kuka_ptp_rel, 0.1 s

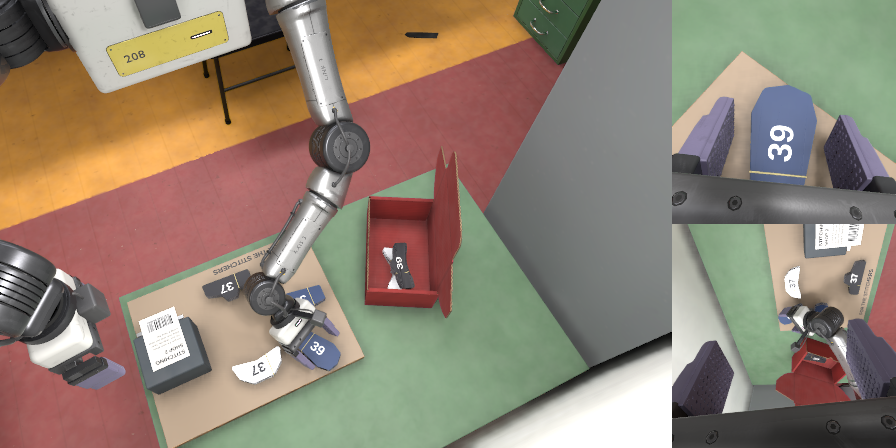R joints 97 44 -83 92 96 -98 136, 569 -241 501, 5 6 -100, -100 -6 -6, 94. L joints 46 3 -86 58 -2 -76 -75, 599 39 62, 68 35 -64, 46 -89 0, 75. Torso joints 544. Base. Camera 840 -42 1108, -41 21 -89, 44 90 0

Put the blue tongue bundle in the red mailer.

L: PTP_REL {A1 -0.21, A2 -0.30, A3 -0.08, A4 -1.01, A5 -0.21, A6 0.70, A7 0.24}
